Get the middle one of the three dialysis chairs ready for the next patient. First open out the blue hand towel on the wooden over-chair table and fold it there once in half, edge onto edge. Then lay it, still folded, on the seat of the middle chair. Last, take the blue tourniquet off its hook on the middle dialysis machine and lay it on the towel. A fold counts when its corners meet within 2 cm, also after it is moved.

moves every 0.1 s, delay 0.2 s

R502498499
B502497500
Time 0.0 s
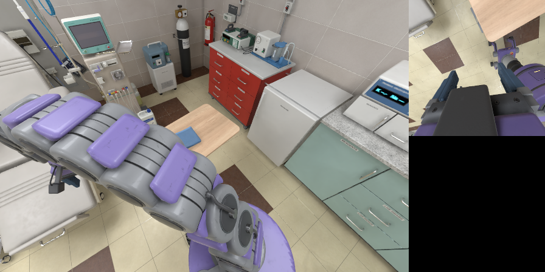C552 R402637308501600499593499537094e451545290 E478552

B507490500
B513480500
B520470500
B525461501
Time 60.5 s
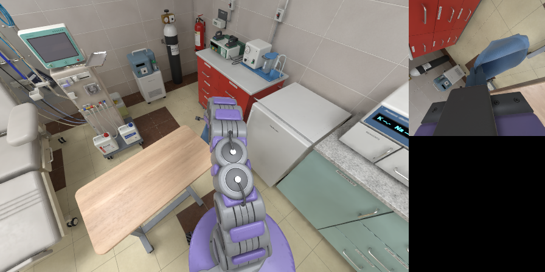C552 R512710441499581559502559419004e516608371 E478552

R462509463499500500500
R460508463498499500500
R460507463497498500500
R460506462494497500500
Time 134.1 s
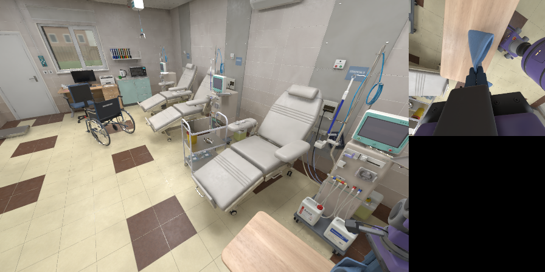C530 R614635297500600500462500408006e572547261 E568530

R500486496500519500500
R500486496500518500500
R499486495500518500500
R499487494500519500500
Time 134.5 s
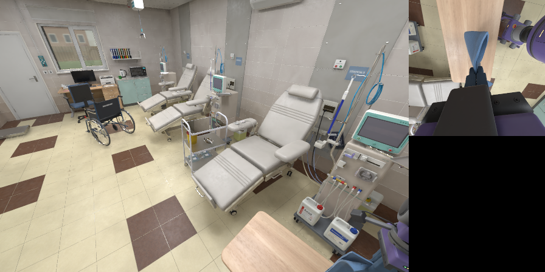C530 R614629296500600500438500422006e572545260 E568530

R500487495500519500500
R500487496500517500500
R500491497501510500500
hold
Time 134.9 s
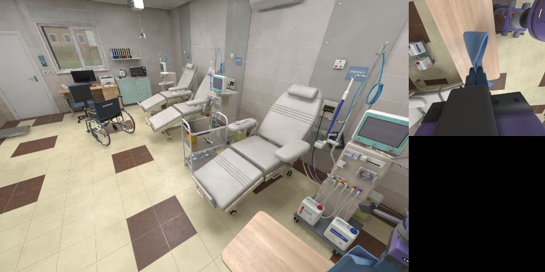C530 R615624294500600500418500442006e571543258 E568530

R499498498500501500500
hold
hold
hold
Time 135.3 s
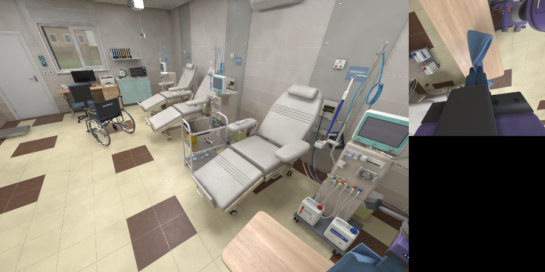C530 R615622294500600500413500450006e570542258 E568530

hold
hold
hold
hold
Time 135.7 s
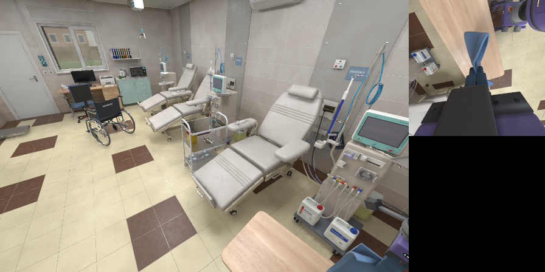C530 R615622294500600500413500450006e570542258 E568530

hold
hold
hold
hold
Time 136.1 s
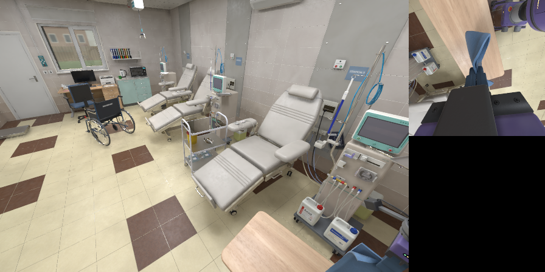C530 R615622294500600500413500450006e570542258 E568530

hold
hold
hold
hold
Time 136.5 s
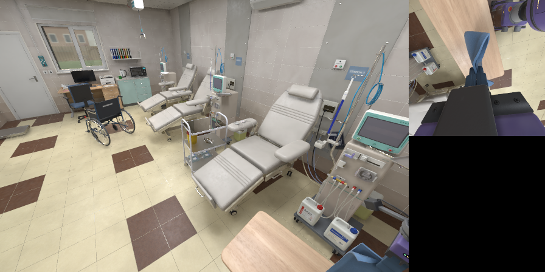C530 R615622294500600500413500450006e570542258 E568530

hold
hold
hold
hold
hold
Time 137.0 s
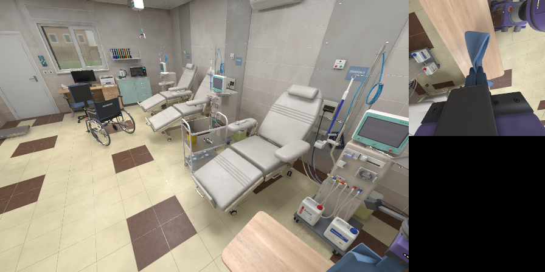C530 R615622294500600500413500450006e570542258 E568530

hold
hold
E499500
E488504
E463514
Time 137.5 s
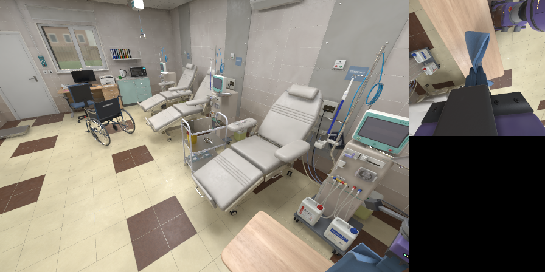C530 R615622294500600500413500450006e570542258 E568530

E430527
E399540
E380547
E377548
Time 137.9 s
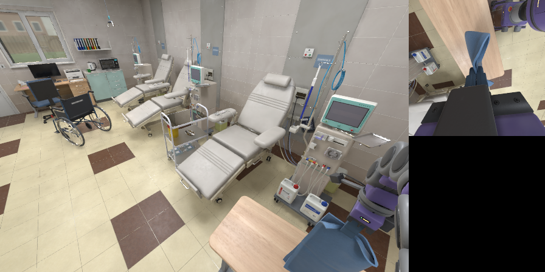C534 R601620314500600500424500435006e564541270 E558534

E390543
E419532
hold
hold
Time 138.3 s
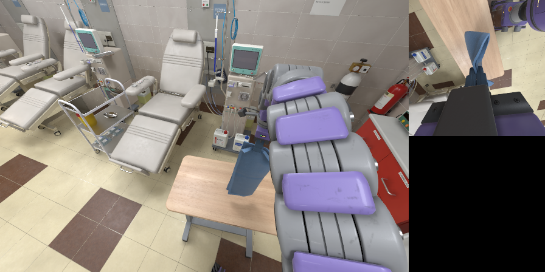C546 R547616354500600500465500406006e536537298 E528545

hold
hold
hold
hold
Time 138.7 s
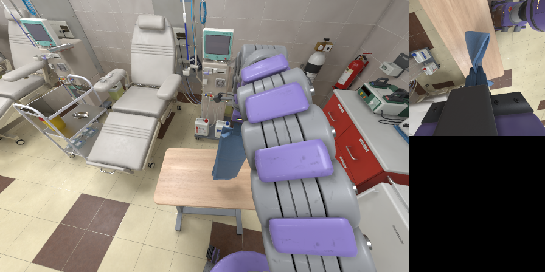C548 R533615359500600500475500403006e528536302 E522548

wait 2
B499503500
B498508500
B496513500
B495518500
B494523500
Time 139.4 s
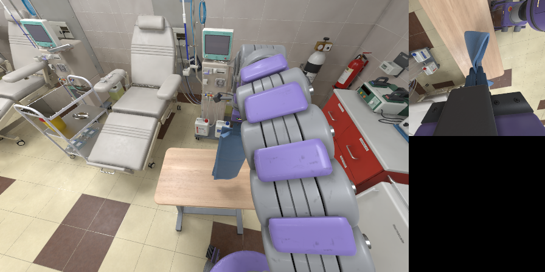C548 R532615359500600500475500403006e527536302 E522548

B492527500
B491531500
B490534500
B489538501
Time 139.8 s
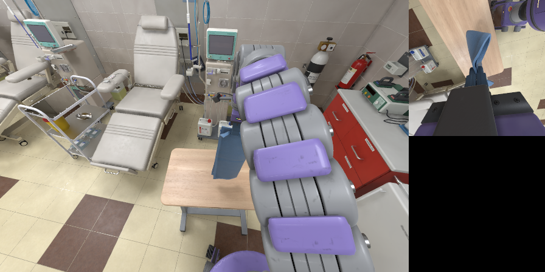C548 R532616359500600500475500403006e528536302 E522548

B488543501
B487547500
B486550500
B485554500
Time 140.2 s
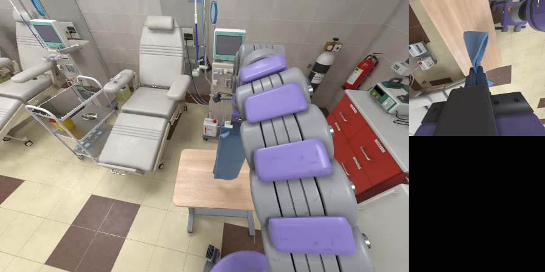C548 R532615359500600500475500403006e529536302 E522548

B484557500
B483559501
B482561501
B482564500
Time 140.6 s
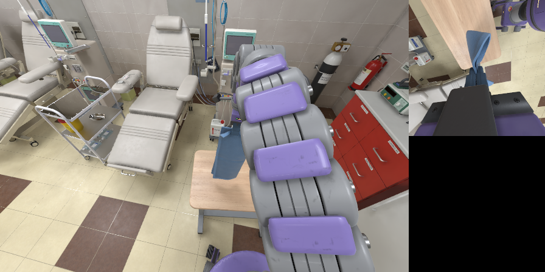C548 R532615359500600500475500403006e530536302 E522548

B481566500
B481568501
B480569501
B480570500
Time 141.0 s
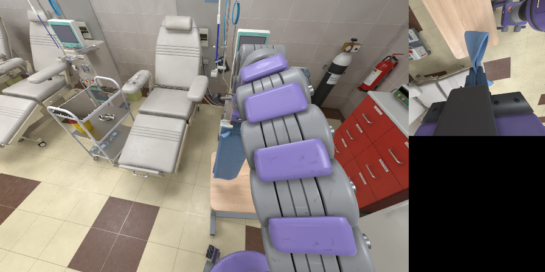C548 R532615359500600500475500403006e531536302 E522548

B480571500
B480571501
B479572501
B480572500
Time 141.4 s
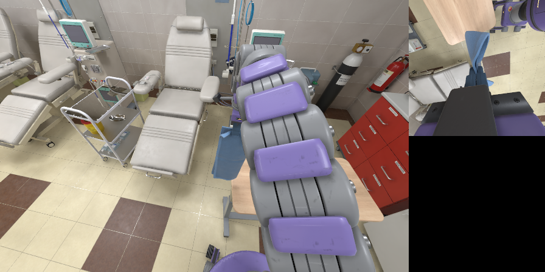C548 R533615359500600500475500403006e531536302 E522548

B480571500
B480570501
B480568501
B481568500
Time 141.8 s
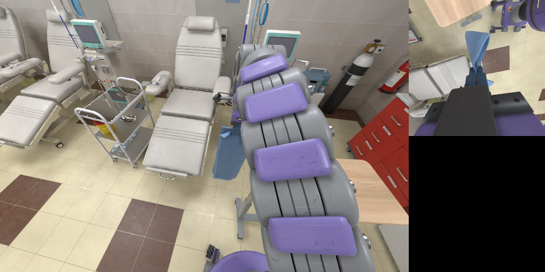C548 R533616359500600500475500403006e532536301 E522548

B481566500
B482564501
B482562501
B483560500
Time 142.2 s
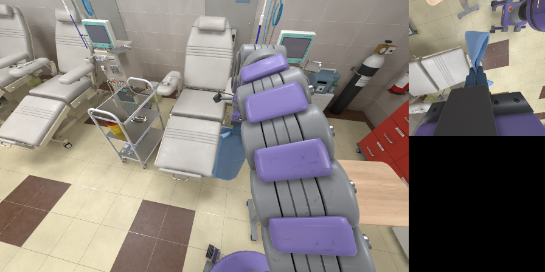C548 R533615359500600500475500403006e532536301 E522548

B484556500
B485553500
B486550501
B487546501
